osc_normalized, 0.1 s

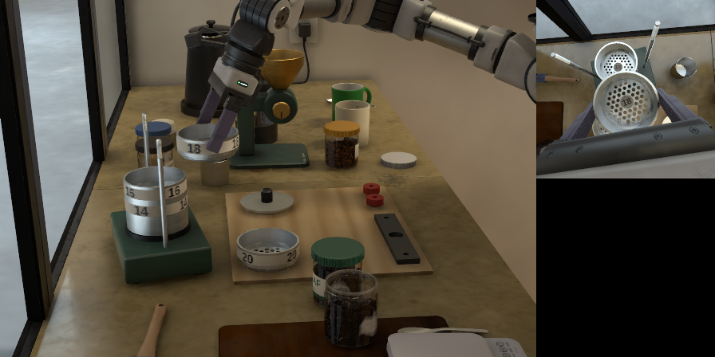R 841 224 203, 42 17 -89, 37 -93 0, 101. Base. Camera 575 1525 620, 12 -93 -35, -99 -12 -2

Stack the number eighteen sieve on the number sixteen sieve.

[0.052, 0.037, -0.008, -0.014, -0.002, 0.005, -0.65, 0.000, 0.000, 0.000]
